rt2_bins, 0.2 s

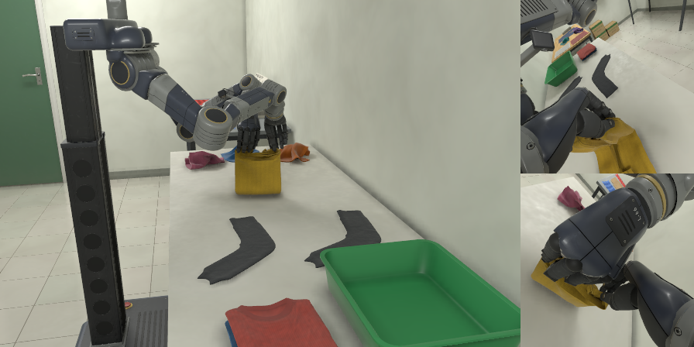R 524 -56 981, 14 -1 -99, 10 99 0, 0, tips 15 43 124, 22 55 127, 5 53 126, -13 46 122, -28 49 109. L 408 -45 981, -15 1 -99, 11 99 0, 0, tips 16 -42 124, 23 -54 127, 5 -50 125, -13 -47 122, -28 -49 109. Base. Camera 212 -1543 1377, 16 94 -31, 98 -18 -1

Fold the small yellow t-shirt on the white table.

0 132 154 129 126 123 126 255 128 128 128 128 128 128 128 128 128 128 128 128 128 128 128 132 156 130 128 133 127 255 128 128 128 128 128 128 128 128 128 128 128 128 128 128 128 128 128 128
